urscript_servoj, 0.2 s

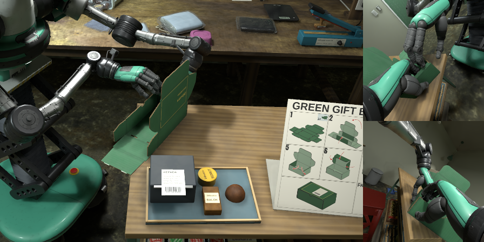R joints 58 9 -83 106 -27 -85 79, 503 129 882, 65 9 -75, 75 9 66, 50, tips 15 14 125, 21 79 126, 4 79 125, -12 80 122, -28 82 109. L joints 67 20 -34 58 80 -104 -86, 569 138 848, -2 -4 -100, 37 93 -4, 2, tips 16 -39 124, 16 -58 125, 4 -55 125, -12 -51 121, -28 -54 109. Torso joints 204. Base. Camera 976 -828 1639, -27 72 -64, 92 39 6
servoj([1.0095, 0.1649, -1.4428, 1.8499, -0.4777, -1.4811, 1.3872]) # right
rq_move(122) # right
set_thumb([0.015, 0.014, 0.125]) # right
set_index([0.021, 0.079, 0.126]) # right
set_middle([0.004, 0.079, 0.125]) # right
set_ring([-0.012, 0.080, 0.122]) # right
set_little([-0.028, 0.082, 0.109]) # right
servoj([1.1644, 0.3492, -0.5871, 1.0139, 1.3967, -1.8201, -1.5007]) # left
rq_move(249) # left
set_thumb([0.016, -0.039, 0.124]) # left
set_index([0.016, -0.058, 0.125]) # left
set_middle([0.004, -0.055, 0.125]) # left
set_ring([-0.012, -0.051, 0.121]) # left
set_little([-0.028, -0.054, 0.109]) # left
set_torso([0.204])
set_base([0.000, 0.000, 0.0000])

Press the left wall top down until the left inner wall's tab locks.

servoj([0.9999, 0.1659, -1.4494, 1.8365, -0.4887, -1.4697, 1.3990]) # right
servoj([1.1642, 0.3480, -0.5878, 1.0100, 1.3948, -1.8167, -1.5028]) # left
rq_move(255) # left
set_thumb([0.015, -0.072, 0.107]) # left
set_index([0.020, -0.037, 0.115]) # left
set_middle([0.005, -0.044, 0.120]) # left
set_ring([-0.011, -0.049, 0.120]) # left
set_little([-0.028, -0.055, 0.109]) # left
set_base([0.000, 0.000, -0.0003])
